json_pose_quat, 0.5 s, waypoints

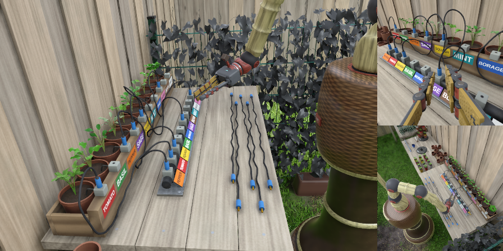R 632 -117 129, 73 60 -33, 63 -77 1, 22. Base. Camera 524 1026 579, 13 -88 -45, -99 -11 -7
{"arm": {"position": [0.632, -0.117, 0.129], "rotation": [0.191, -0.768, -0.276, -0.545], "gripper": 0.022}, "base": [0.000, 0.000, 0.000]}

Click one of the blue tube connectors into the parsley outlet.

{"arm": {"position": [0.596, -0.204, 0.149], "rotation": [0.128, -0.835, -0.487, -0.222]}}
